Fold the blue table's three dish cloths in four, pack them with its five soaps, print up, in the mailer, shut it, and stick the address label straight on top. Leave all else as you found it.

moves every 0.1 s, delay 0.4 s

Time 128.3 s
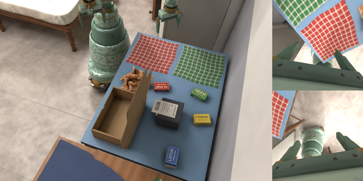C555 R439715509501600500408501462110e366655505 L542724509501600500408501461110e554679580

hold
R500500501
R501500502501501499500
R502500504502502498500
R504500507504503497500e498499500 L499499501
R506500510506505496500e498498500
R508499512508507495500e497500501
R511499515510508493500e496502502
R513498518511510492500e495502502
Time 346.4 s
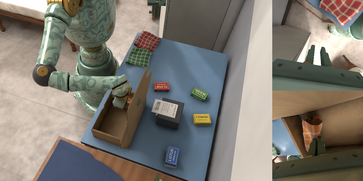C555 R484744397507598518466519408003e409678391 L529742564500600500400500500018e504688632

R495512487505500498500
R495513488504500498500
R495514488503500499500
R496511490
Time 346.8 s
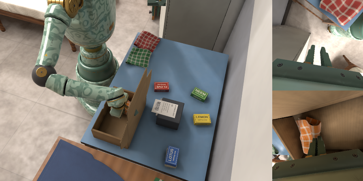C555 R482750391510596526467527410003e408680392 L529742564500600500400500500018e504688632

R498508493
R498504497
hold
hold
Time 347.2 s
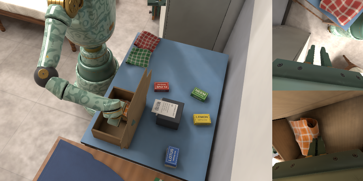C555 R480756385512594532468534412003e408684393 L529742564500600500400500500018e504688632

hold
hold
R500499498498500500500
R499499496496500501500
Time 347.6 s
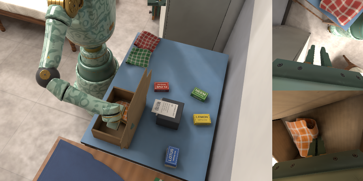C555 R479758384512594532468534412003e409685394 L529742564500600500400500500018e504688632

R497499495493500503500
R497499494491500504500
R497499493490500504500
R496498493490500503500
R495498492490500503500
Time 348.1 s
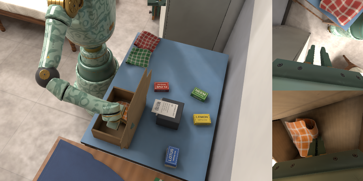C555 R479758382511595528468530410003e409684393 L529742564500600500400500500018e504688632

R494499489491500504500
R494499485492500503500
R493500482493500503500
R492500482495500502500
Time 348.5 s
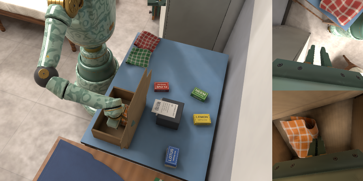C555 R478757380506599515466516407003e408682393 L529742564500600500400500500018e504688632

R493500482497500501500
R494500485
R496500490
R498499495
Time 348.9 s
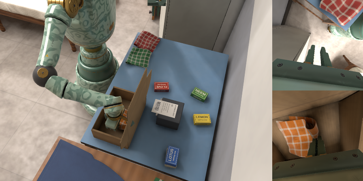C555 R475757373501600503466503406003e408681392 L529742564500600500400500500018e504688632

R499499498
hold
hold
R500496502
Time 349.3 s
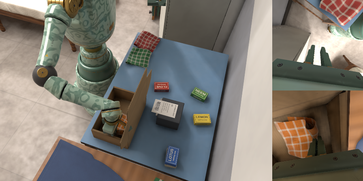C555 R472758367500600501466501406003e408680392 L529742564500600500400500500018e504688632

R501491505
R503485508
R504480511
R504476513502500499500
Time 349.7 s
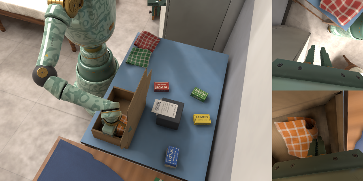C555 R472757367500600500466500406003e408680392 L529742564500600500400500500018e504688632

R505475515504500498500
R506476517508500497500
R507476519511500497500
R507476520512500496500
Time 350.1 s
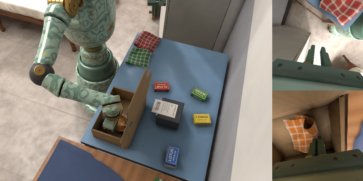C555 R474750371500600500466500406003e407676391 L529742564500600500400500500018e504688632

R508477520513500495500
R507477520514500495500
R507478520514500495500
R507482520514501495500
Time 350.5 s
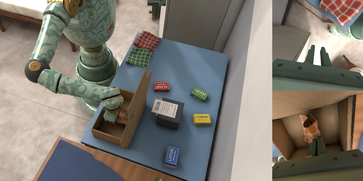C555 R477738379506599515466516407003e405669389 L529742564500600500400500500018e504688632

R507487519514500495500
R507492517514500495500
R506496517514500494500
R506498516515500494500
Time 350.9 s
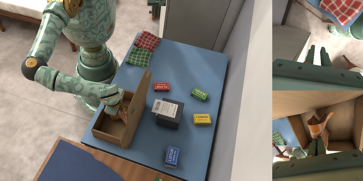C555 R480730387512594532468534412003e404666388 L529742564500600500400500500018e504688632

R506498516515500495500
R506498515514500495500
R505498514513500495500
R503498511510500496500
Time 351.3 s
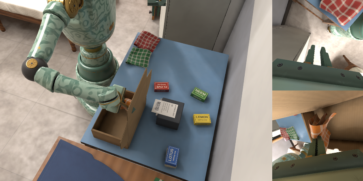C555 R482727395519584551471554421003e404666389 L529742564500600500400500500018e504688632

R501499507506500498500
R501499504503500499500
hold
hold
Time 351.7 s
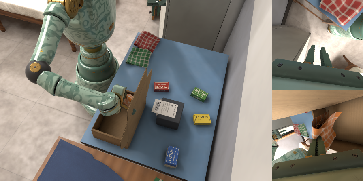C555 R485726401525569568477572435003e405673390 L529742564500600500400500500018e504688632

R499500500
hold
hold
hold
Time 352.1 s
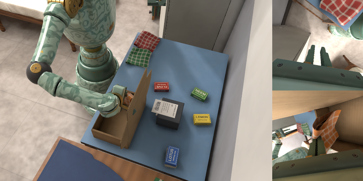C555 R485726402526567570477574437003e405673390 L529742564500600500400500500018e504688632

hold
hold
hold
hold
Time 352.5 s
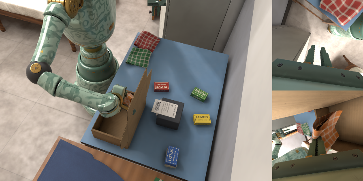C555 R485726402526567570477574437003e405673390 L529742564500600500400500500018e504688632

hold
hold
hold
hold
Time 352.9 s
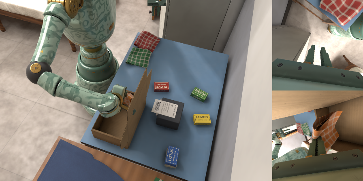C555 R485726402526567570477574437003e405673390 L529742564500600500400500500018e504688632

hold
hold
hold
hold
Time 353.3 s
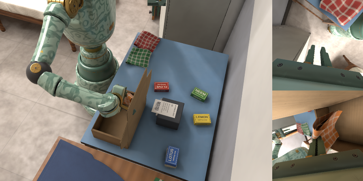C555 R485726402526567570477574437003e405673390 L529742564500600500400500500018e504688632

hold
hold
R501501504
R503502509501500500500
